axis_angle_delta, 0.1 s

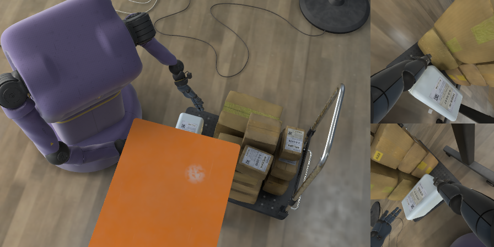R 399 194 338, -45 85 -26, 69 14 -71, 26, tips 51 88 63, 26 130 85, 7 130 85. L 338 409 315, 78 -58 -23, -24 -62 75, 27, tips 51 -88 64, 26 -131 84, 7 -131 84. Camera 1188 -223 2316, -36 26 -90, 53 85 3

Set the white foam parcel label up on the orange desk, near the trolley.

right position: 1.2 0.5 -2.0; rotation: -0.87 -0.18 0.46 0.3; gripper: 2.6; thumb: 0.0 0.0 0.0
left position: 0.5 -0.2 -1.4; rotation: 0.24 0.93 0.27 0.1; gripper: 2.7; thumb: 0.0 0.0 0.0; index: 0.0 0.0 -0.1; middle: 0.0 0.0 -0.1
